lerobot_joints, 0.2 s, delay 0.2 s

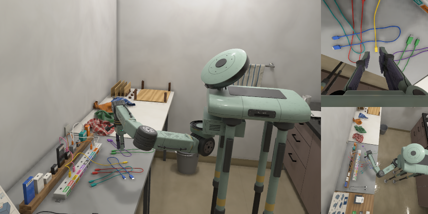R joints -46 106 80 106 -112 -95 91, 676 -81 934, -6 -3 -100, 46 -89 0, 25. Torso joints 618. Base. Camera 281 1556 1734, 10 -94 -31, -99 -12 4
{"j1.pos": -46.2, "j2.pos": 105.7, "j3.pos": 80.5, "j4.pos": 105.7, "j5.pos": -111.6, "j6.pos": -94.6, "j7.pos": 90.6, "grip.pos": 21, "t1.pos": 618.1, "forward.pos": 0.0, "left.pos": 0.0, "turn_left.pos": 0.0}

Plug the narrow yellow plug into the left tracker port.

{"j1.pos": -45.1, "j2.pos": 104.6, "j3.pos": 81.5, "j4.pos": 104.3, "j5.pos": -114.5, "j6.pos": -94.4, "j7.pos": 89.3, "grip.pos": 21, "t1.pos": 618.6, "forward.pos": 0.0, "left.pos": 0.0, "turn_left.pos": 0.0}
